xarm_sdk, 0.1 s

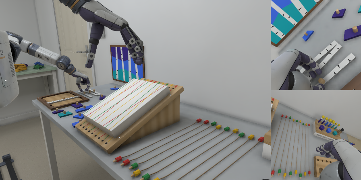R 489 -388 331, 0 0 -100, 100 0 0, 96, tips 15 -12 123, 21 106 124, 4 106 125, -13 107 122, -28 104 102. L 392 531 38, 1 0 -100, -96 -26 -1, 19, tips 15 -29 124, 24 -64 125, 6 -64 126, -10 -40 66, -21 -39 60. Base. Camera 423 -898 397, 21 94 -27, 97 -24 -5
right.set_servo_cartesian([489.2, -388.3, 331.4, 180.0, 0.0, 90.1])
right.set_gripper_position(850)
right.move_thumb(15.0, -12.0, 123.1)
right.move_index(21.1, 105.6, 124.2)
right.move_middle(4.0, 106.3, 125.3)
right.move_ring(-12.5, 106.7, 121.6)
right.move_little(-28.1, 104.4, 102.2)
left.set_servo_cartesian([392.0, 530.6, 37.5, -179.6, 0.0, -74.7])
left.set_gripper_position(172)
left.move_thumb(15.4, -29.4, 124.3)
left.move_index(23.7, -63.7, 125.4)
left.move_middle(5.9, -64.1, 125.6)
left.move_ring(-9.5, -40.0, 65.7)
left.move_little(-21.4, -39.0, 59.5)
base.move(0.0, 0.0, 0.0)

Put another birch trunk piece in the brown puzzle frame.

right.set_servo_cartesian([489.5, -388.0, 331.4, 180.0, 0.0, 90.1])
left.set_servo_cartesian([391.8, 530.6, 24.5, -180.1, 0.1, -74.7])
left.set_gripper_position(148)
left.move_thumb(14.3, -29.4, 124.3)
left.move_index(23.6, -62.0, 125.3)
left.move_middle(5.9, -62.5, 125.5)
left.move_ring(-9.5, -40.0, 65.8)
left.move_little(-21.6, -39.0, 59.7)
base.move(-0.1, 0.1, 0.0)
